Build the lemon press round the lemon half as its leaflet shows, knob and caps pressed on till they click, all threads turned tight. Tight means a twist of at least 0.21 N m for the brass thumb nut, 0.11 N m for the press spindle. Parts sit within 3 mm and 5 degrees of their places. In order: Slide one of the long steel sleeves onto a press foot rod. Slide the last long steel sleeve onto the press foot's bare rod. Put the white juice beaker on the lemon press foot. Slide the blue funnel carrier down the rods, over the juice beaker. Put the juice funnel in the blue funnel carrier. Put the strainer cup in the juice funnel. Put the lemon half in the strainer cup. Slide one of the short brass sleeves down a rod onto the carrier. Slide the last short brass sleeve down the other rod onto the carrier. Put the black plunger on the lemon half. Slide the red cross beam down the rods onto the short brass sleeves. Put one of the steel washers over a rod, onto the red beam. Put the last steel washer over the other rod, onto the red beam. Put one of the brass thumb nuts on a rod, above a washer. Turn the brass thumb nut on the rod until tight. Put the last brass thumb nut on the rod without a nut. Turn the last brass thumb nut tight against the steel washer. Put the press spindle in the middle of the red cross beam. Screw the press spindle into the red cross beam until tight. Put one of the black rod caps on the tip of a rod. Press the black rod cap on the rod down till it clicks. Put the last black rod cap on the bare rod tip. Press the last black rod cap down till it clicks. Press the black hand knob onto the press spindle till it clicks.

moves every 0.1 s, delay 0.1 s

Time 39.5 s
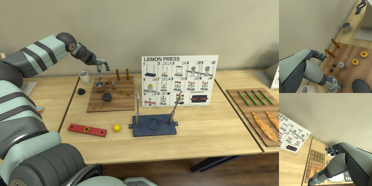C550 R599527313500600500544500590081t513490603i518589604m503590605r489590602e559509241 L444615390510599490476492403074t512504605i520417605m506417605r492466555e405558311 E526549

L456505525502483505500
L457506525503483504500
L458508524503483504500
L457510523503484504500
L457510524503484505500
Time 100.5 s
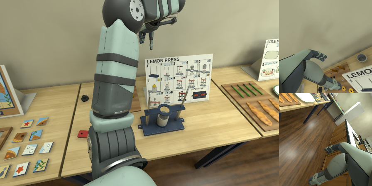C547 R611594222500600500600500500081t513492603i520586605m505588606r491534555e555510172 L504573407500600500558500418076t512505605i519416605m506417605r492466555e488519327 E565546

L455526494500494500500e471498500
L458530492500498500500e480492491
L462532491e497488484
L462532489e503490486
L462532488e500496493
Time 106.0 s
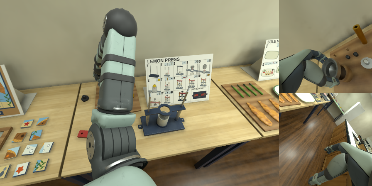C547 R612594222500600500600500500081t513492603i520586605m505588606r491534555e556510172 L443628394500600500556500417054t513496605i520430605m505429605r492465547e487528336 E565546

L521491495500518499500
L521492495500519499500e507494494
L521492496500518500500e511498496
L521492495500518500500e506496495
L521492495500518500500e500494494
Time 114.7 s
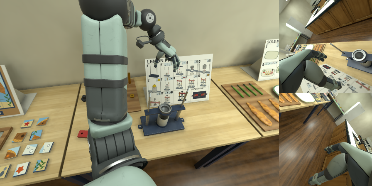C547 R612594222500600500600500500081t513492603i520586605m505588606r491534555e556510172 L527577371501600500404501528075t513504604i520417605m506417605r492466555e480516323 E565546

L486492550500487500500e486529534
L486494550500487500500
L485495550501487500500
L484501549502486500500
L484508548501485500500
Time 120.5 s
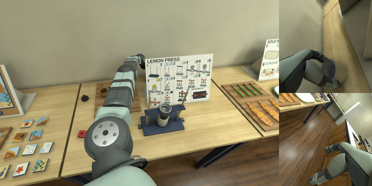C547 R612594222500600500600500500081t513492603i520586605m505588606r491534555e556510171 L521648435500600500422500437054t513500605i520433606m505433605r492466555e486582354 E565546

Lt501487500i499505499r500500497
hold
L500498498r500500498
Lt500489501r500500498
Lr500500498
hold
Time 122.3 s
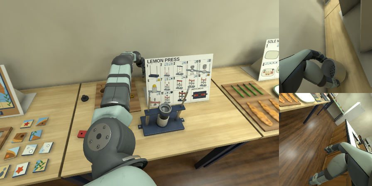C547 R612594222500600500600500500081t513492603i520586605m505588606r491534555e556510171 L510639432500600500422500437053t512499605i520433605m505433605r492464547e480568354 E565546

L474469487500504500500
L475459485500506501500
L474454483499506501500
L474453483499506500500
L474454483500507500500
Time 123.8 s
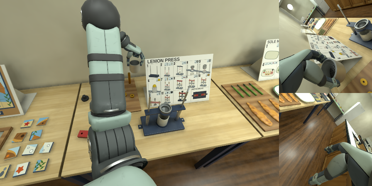C547 R612594222500600500600500500081t513492603i520586605m505588606r491534555e556510172 L500592384500600500400500494053t513499605i520433605m505433605r492464547e479521330 E565546

L529503454499516501500e525484480
L529504453500516500500e521485478
L529504453500515500500e521487478
L529505455499514500500
L530508457499512500500
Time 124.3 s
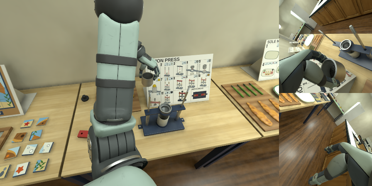C547 R612594222501600500600500500081t513492603i520586605m505588606r491534555e556510172 L514595361500600500402500521053t513499605i520433605m505433605r492464547e492513318 E565546

L530512459500509500500
L530514460500507500500
L528515463500505500500
L524515468500504500500
L514514481
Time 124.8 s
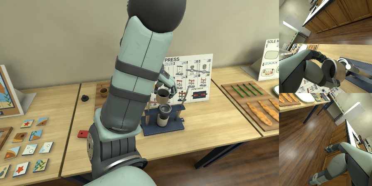C547 R611594222500600500600500500081t513492603i520586605m505588606r491534555e555510172 L530603341499600500406499533053t513499605i520433605m505433605r492464547e508513307 E565546

L504513493499501499500
L500508498
hold
hold
L499499499
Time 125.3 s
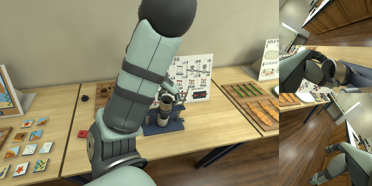C547 R611594222500600500600500500081t513492603i520586605m505588606r491534555e556510172 L532607339500600499406500534053t513499605i520433605m505433605r492464547e510514308 E565546

L499499499501500500500
L501502500502500500500
L502504500503500500500
L501504500
L500504499
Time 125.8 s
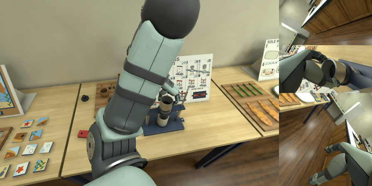C547 R611594222500600500600500500081t513492603i520586605m505588606r491534555e556510172 L532609340500600502406499534053t513499605i520433605m505433605r492464547e511515308 E565546

L499507499
L499509499
hold
L499501499
hold
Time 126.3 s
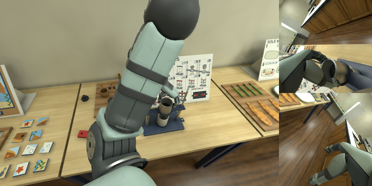C547 R611594222500600500600500500081t513492603i520586605m505588606r491534555e556510172 L532612339500600502406499534053t513499605i520433605m505433605r492464547e512516310 E565546

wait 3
L499500501
L499501501
hold
hold
Lt500494500i500503500m500503499
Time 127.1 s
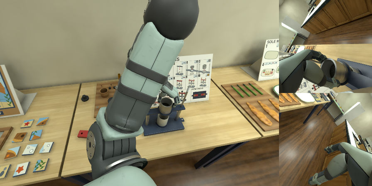C547 R611594222500600500600500500081t513492603i520586605m505588606r491534555e556510172 L532612340500600502406499534056t513501605i520432605m505433605r492464547e512516311 E565546

Lt500499500i500501500m500501500
Lt500501500i500499500m500499500
hold
Lt500501500i500499500m500499500
Li500499500m500499500
Lt500504500i500495500m500495500
Lt500507499i500490500m500490500r500501503
Li500488500m500488500r500502505
Lt500503500r500502506
Lt500500501m500495500r500501505
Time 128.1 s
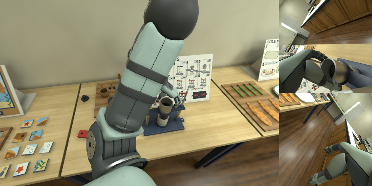C547 R611594222500600500600500500081t513492603i520586605m505588606r491534555e556510172 L532612340500600502406499534075t512508604i520420605m505420605r492466552e512517311 E565546

Lt500498501
L499497499t500497500r500500502
L499491499t500497500
L500483499t500497500r500500501e498495490
L500474499e495491485
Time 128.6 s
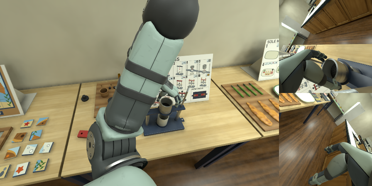C547 R611594222500600500600500500081t513492603i520586605m505588606r491534555e556510172 L532607340500600502406499534072t513504604i520419605m505419605r492466555e511515308 E565546

L499471498e491489484
L499476498e492492488
L499485499
L499493500
hold
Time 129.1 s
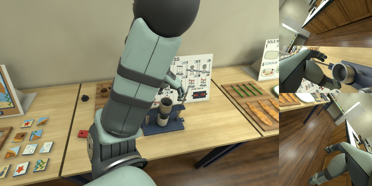C547 R612594222500600500600500500081t513492603i520586605m505588606r491534555e556510172 L532598340500600503406499534072t513503605i520419605m505419605r492466555e508511303 E565546

hold
hold
R499498499 L499498499
R499492499e501493501 L499493499e501493501
R499484499e501484501 L499484499e502485501
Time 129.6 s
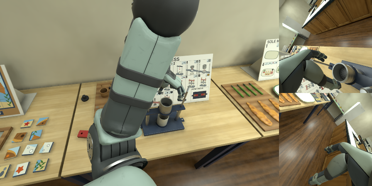C547 R611593222500600500600500500081t513492603i520586605m505588606r491534555e555510172 L532598340500600502406499534072t513503605i520419605m505419605r492466555e507511303 E565546

R499478499e500479500 L499478499e501479500
R499475499e499479500 L499474499e499478498
R499475499e499480500 L499475499e499479498
R499479499e501481500 L499479499e500480500
R499482499e502481501 L499482499e501481502
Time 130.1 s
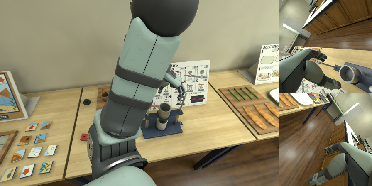C547 R612592222500600500600500500081t513492603i520586605m505588606r491534555e555511172 L532597340500600503406499534072t513503605i520419605m505419605r492466555e507512302 E565546

R499487499e505482503 L500487499e504483504
Re504490503 L500494499
L499499499
hold
R499498499
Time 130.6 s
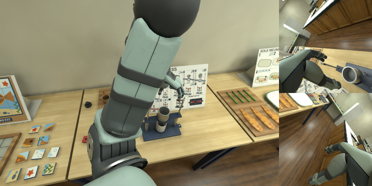C547 R611594222500600500600500500081t513492603i520586605m505588606r491534555e556510172 L532599340500600502406499534072t513503605i520419605m505419605r492466555e508511303 E565546

hold
B499500500
B490500500
R499499499 B475499501
B461498501
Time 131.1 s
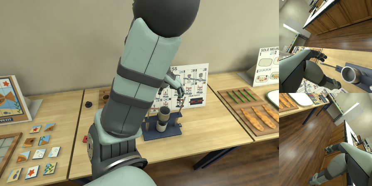C547 R610594221500600499600500500081t513492603i520586605m505588606r491534555e554510171 L531599339499600502406499534072t513503605i520419605m505419605r492466555e506511302 E565546

B452498501
B447498501
B449498501
B458499501
B471499500
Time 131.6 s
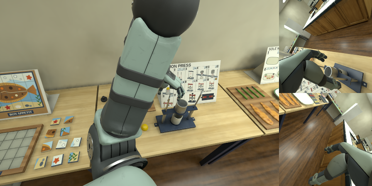C547 R612593223501600500600499500081t513492603i520586605m505588606r491534555e558510174 L533598340501600503406500534072t513503605i520419605m505419605r492466555e511511304 E565546

B487500500
hold
hold
hold
hold
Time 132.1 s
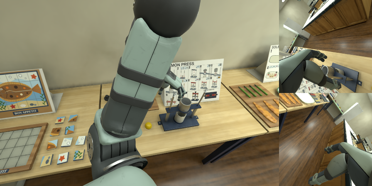C547 R611594222500600500600500500081t513492603i520586605m505588606r491534555e555510172 L532599340500600502406499534072t513503605i520419605m505419605r492466555e507511302 E565546

hold
hold
hold
hold
hold
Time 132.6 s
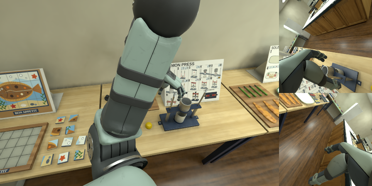C547 R612594222500600500600500500081t513492603i520586605m505588606r491534555e556510172 L532598340500600502406499534072t513503605i520419605m505419605r492466555e508511303 E565546

L497506500t500499500i500501500m500501500
L492515500t500496500i500505500m500504500
L488528501t500495500m500505500
L486539503t500498500i500501500m500501500
L485546505499500500500t500493501i500503501m500503500r500500499
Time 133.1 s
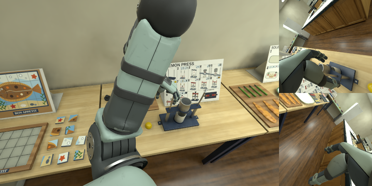C547 R611594222500600500600500500081t513492603i520586605m505588606r491534555e556510172 L528613341500600502406499534064t513499605i520422605m505422605r492466555e510516312 E565546

L483550505t500499500i500501500m500501500r500500501
L482550504t500495500i500504500m500503500r500500499
L482549504500500500500t500493500i500504500m500504500r500500498e501536540
L483548503t500502500i500499500m500499500r499500500
L483548503500500500500r500500501
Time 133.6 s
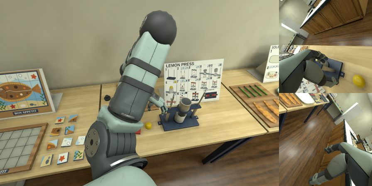C547 R611594222500600500600500500081t513492603i520586605m505588606r491534555e556510172 L519641344500600501406500534056t513494605i520426606m505425605r491466554e510534334 E565546

L484547503m500498500
L487544503500500500500m500499500
L492532501
L497519499
L500508498
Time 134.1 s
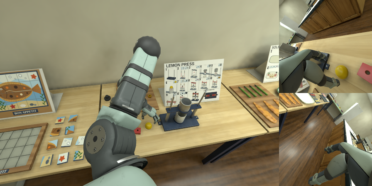C547 R611594222500600500600500500081t513492603i520586605m505588606r491534555e556510172 L514660345500600500406500534062t513498605i520424606m505423605r492466555e505552346 E565546

L500501498500500500500
hold
hold
L500507499
L500515498i500501500m500502500
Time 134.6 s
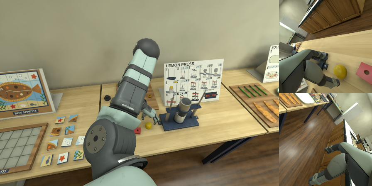C547 R611594222500600500600500500081t513492603i520586605m505588606r491534555e556510172 L514661345500600500406500534062t513498605i520424606m505423605r492466555e504553347 E565546

L500520498t500497500i500504500m500505500
L500522498
L500520498i500504500m500504500
L499515498t500498500
L499508498t500498500
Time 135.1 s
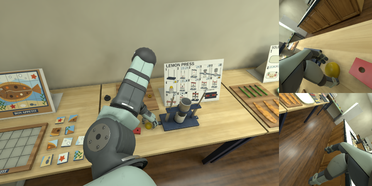C547 R611594222500600500600500500081t513492603i520586605m505588606r491534555e556510172 L514673344500600500406500534054t513495605i520429606m505429605r492466555e503563350 E565546

L500502499t500498500
Lt500501500m500501500
Lt500497500i500503500m500503500r500500499
Lt500501500i500501500m500501500r499500500
Lt500497500i500504500m500504500r500500501
Li500505500m500505500r500500501
Lm500505500
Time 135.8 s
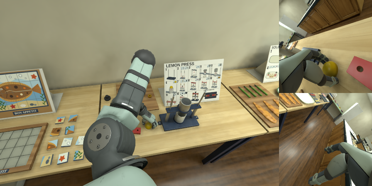C547 R611594222500600500600500500081t513492603i520586605m505588606r491534555e556510172 L515673345500600500406500534048t513493605i520432606m505433605r492466556e502564350 E565546

Lt500497500i500505500m500505500
Li500506500m500505500
Lt500497500m500505500
Lt500501500i500506500m500501500
Lt500496499i500501499m500501499r500500499
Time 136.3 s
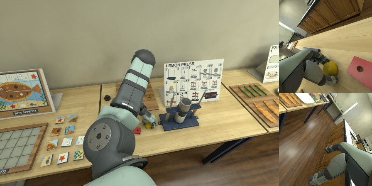C547 R611594222500600500600500500081t513492603i520586605m505588606r491534555e556510172 L515673345500600500406500534041t513492605i520439606m505438606r492466556e502564350 E565546

Lt500491499i500502499m500503499r500500498
Lt501488499i499503499m500505499r500500497
Lt501490499
Lt501489499i499507499m500507498r500500498
Lr500500498
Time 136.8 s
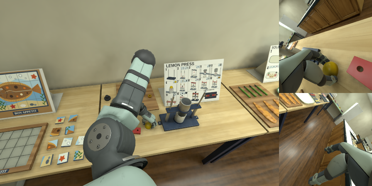C547 R611594222500600500600500500081t513492603i520586605m505588606r491534555e556510172 L515673345500600500406500534038t513490604i520439605m505438605r492466553e502564350 E565546

Lr500500498
hold
L500498499r500500498
L500492499
L501484501
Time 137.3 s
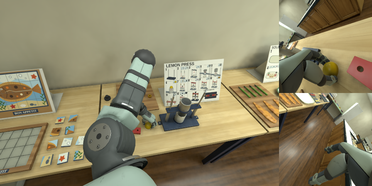C547 R611594222500600500600500500081t513492603i520586605m505588606r491534555e556510172 L515671345500600500406500534038t513490605i520439605m505439605r492466550e503562350 E565546

L505473509r500499498
L510463517
L514458522
L515456524
L514456525r500499499
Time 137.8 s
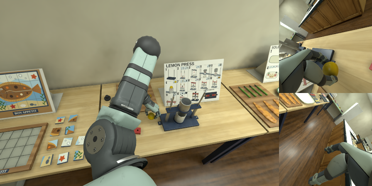C547 R611594222500600500600500500081t513492603i520586605m505588606r491534555e555510172 L521650356500600500406500534038t513490605i520439605m505439605r492465548e505546344 E565546

L514456525
L514456525
L515456524
L521458518
L527460509
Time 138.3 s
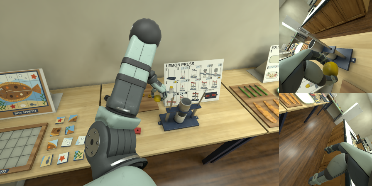C547 R611594222501600500600500500081t513492603i520586605m505588606r491534555e556510172 L530628368500600500406500534038t513490605i520439605m505439605r492464547e503534337 E565546

L536468495500501500500
L542478483
L545488476500500500500
L546495475
L542500477
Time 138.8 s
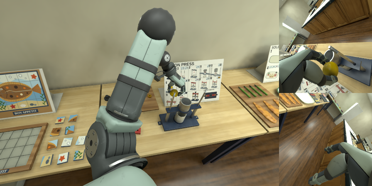C547 R611594222500600500600500500081t513492603i520586605m505588606r491534555e555510172 L552618361499600500406500535038t513490605i520439605m505439605r492464547e511528328 E565546

L536502480
L522507487
L508510494
L501507498
hold
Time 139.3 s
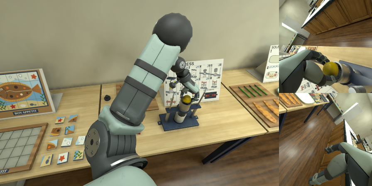C547 R611594222500600500600500500081t513492603i520586605m505588606r491534555e555510172 L563622355500600500406500535038t513490605i520439605m505439605r492464547e518530325 E565546

hold
hold
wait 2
L500501500
L501503500
L500504499
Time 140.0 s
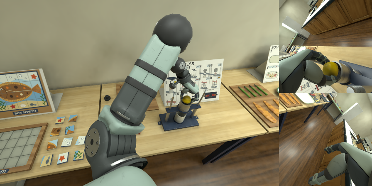C547 R611594222500600500600500500081t513492603i520586605m505588606r491534555e555510172 L564622355500600500406500535038t513490605i520439605m505439605r492464547e518531325 E565546

L499504499
L499503499
L499502498
L499501498
hold
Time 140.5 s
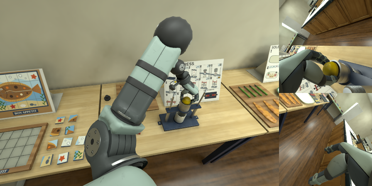C547 R611594222500600500600500500081t513492603i520586605m505588606r491534555e555510172 L564624355500600500406500535038t513490605i520439605m505439605r492464547e519532326 E565546

hold
Lt500492499i500504499m500504499
Lt500497500i500501500m500501500
Lt500501500i500499500m500499500
hold
Li500499500m500499500
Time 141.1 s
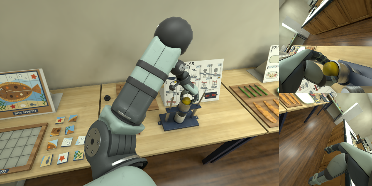C547 R611594222500600500600500500081t513492603i520586605m505588606r491534555e555510172 L564624355500600500406500535041t513492605i520438605m506438605r492464547e519532326 E565546

Lt500501500i500499500m500499500
Lt500503500i500497500m500497500
Lt500506500i500491500m500490500r500501502
Li500490500m500489500r500501504
Lt500502500m500493500r500502505
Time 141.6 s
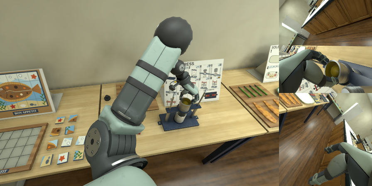C547 R611594222500600500600500500081t513492603i520586605m505588606r491534555e555510172 L564624355500600500406500535054t513496605i520431605m506430605r492465549e519532326 E565546

L499498499t500499500r500501505
L499492499t500497500r500501504
L498485502500499500500t500498500i500502500m500502500r500500503
L489482513500493500500t500495500i500505500m500505500
L480482526500487500500t500493500i500509500
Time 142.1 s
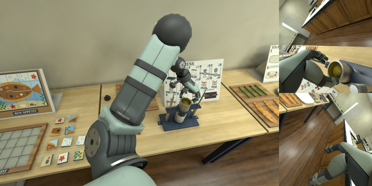C547 R611594222500600500600500500081t513492603i520586605m505588606r491534555e555510172 L560618360500600500404500528051t513493605i520430605m506430605r492466555e516529325 E565546

L474485535500484500500t500490500i500505500m500505500
L472487538500483500500t500496500i500505500m500505500e483499510
L470491539500482500500t500496500i500503500m500505500
L469496537501482500500t500500499i500501500m500501500
L467502536501482500500t500495499i499503499m500502499r500500499
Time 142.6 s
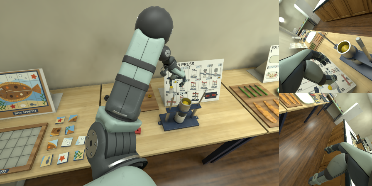C547 R611594222500600500600500500081t513492603i520586605m505588606r491534555e555510172 L545614381500600500400500494038t513486604i520436605m506436605r492466555e505528330 E565546

L466507534500482500500t500499500i500501500m500501500r500500501
L464510534500482500500m500501500
L463512533501483500500t500496500i500502500m500503500r500500499
L463513532501483500500t500499500i500499500m500501500r500501500
L463513533501482500500i500499500r500501500
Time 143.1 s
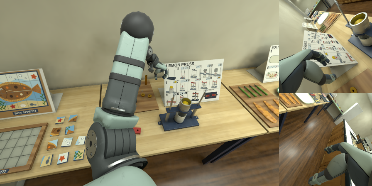C547 R611594222500600500600500500081t513492603i520586605m505588606r491534555e556510172 L527620398500600499407500464032t513483604i520438605m506438605r492466555e495533339 E565546

L464513533501482500500i500499500r500500501
L464513533500482501500
L465514535500482501500
L467514537501483500500
L471514539501484500500
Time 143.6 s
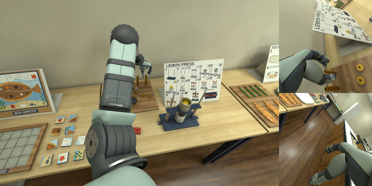C547 R611594222500600500600500500081t513492603i520586605m505588606r491534555e556510172 L508628419500600499424500435034t513484604i520437605m506438605r492466556e485544347 E565546

L473515540501484500500
L476516538501485500500
L480517532501488500500
L488516519501493500500
L495514506501497500500
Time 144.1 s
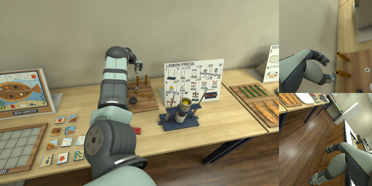C547 R612594222500600500600500500081t513492603i520586605m505588606r491534555e556510171 L497639438500600499442500418034t513484604i520437605m506438605r492466556e477565353 E565546

L499507499
hold
hold
hold
hold
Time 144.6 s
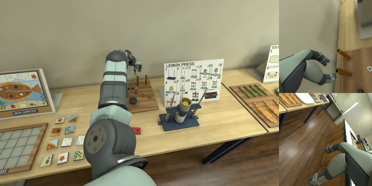C547 R612594222500600500600500500081t513492603i520586605m505588606r491534555e556510171 L496640438500600500442500418034t513484604i520437605m506438605r492466556e477567354 E565546

hold
L500498497
hold
hold
hold
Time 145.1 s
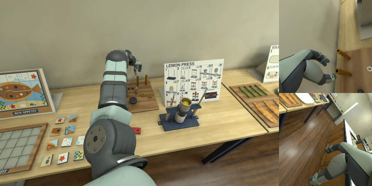C547 R612594222500600500600500500081t513492603i520586605m505588606r491534555e556510171 L497640438500600500442500418034t513484604i520437605m506438605r492466556e477566354 E565546

hold
L500505497
L500512497t500499500i500501500m500501500
L500518498t500495500i500505500m500504500
L500521498
L499519498t500498500i500501500m500501500
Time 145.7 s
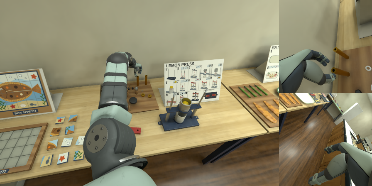C547 R612594222500600500600500500081t513492603i520586605m505588606r491534555e556510171 L497648438500600500442500418027t513480604i520441605m505441605r492466556e477572354 E565546

L498513498t500494499i500502499m500503499r500500498
L499506498t500501500i500499500m499500500r500500499
Lt500497500i500502500m500502500
Lt500494499i500504500m500503500r500500498
Lt500501500i500500501m500501500r500500501
